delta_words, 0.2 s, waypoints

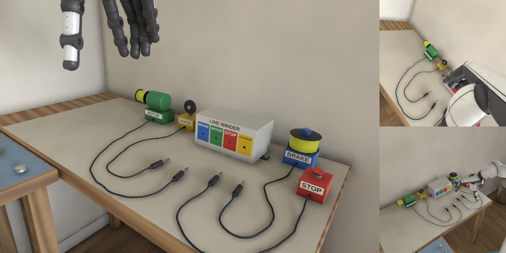R -148 63 481, 0 100 0, 31 0 95, 136, tips 21 -15 175, 30 148 177, 6 149 178, -18 150 173, -40 147 146. Base. Camera 384, 1 38 93, 100 -3 0

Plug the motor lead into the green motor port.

R left 1 up 1 near 3 B512500500
